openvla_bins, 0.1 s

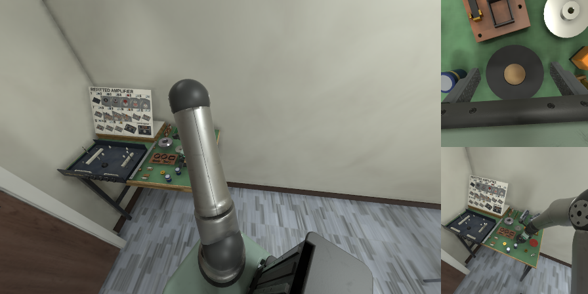R -210 72 875, -33 60 73, 30 -67 68, 104. Camera 688, 0 -71 -70

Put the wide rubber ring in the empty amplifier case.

128 128 128 128 128 128 148
